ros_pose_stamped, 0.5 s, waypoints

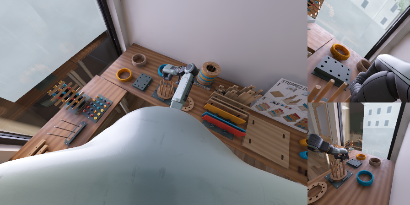R 682 -33 984, 14 20 -97, 56 79 24, 0, tips 41 69 100, 27 37 137, 7 52 90, -14 49 80. Base. Head 5 64. Camera 92 5 1712, 43 4 -90, 9 -100 0
pose: {position: {x: 0.6818, y: -0.0334, z: 0.9842}, orientation: {x: 0.298, y: 0.947, z: 0.117, w: 0.036}}
gripper: {position: 0.0000}
thumb: {thumb_x: 0.0409, thumb_y: 0.0693, thumb_z: 0.1000}
index: {index_x: 0.0275, index_y: 0.0368, index_z: 0.1368}
middle: {middle_x: 0.0074, middle_y: 0.0522, middle_z: 0.0899}
ring: {ring_x: -0.0137, ring_y: 0.0488, ring_z: 0.0803}
base: {forward: 0.0000, left: 0.0000, turn_left: 0.000}
head: {pan: 0.094, tilt: 1.119}

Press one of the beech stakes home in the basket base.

pose: {position: {x: 0.6818, y: -0.0327, z: 0.9758}, orientation: {x: 0.298, y: 0.947, z: 0.116, w: 0.037}}
thumb: {thumb_x: 0.0316, thumb_y: 0.0508, thumb_z: 0.1026}
index: {index_x: 0.0222, index_y: 0.0591, index_z: 0.1439}
middle: {middle_x: 0.0074, middle_y: 0.0524, middle_z: 0.0904}
ring: {ring_x: -0.0134, ring_y: 0.0485, ring_z: 0.0803}
base: {forward: 0.0001, left: 0.0000, turn_left: 0.000}
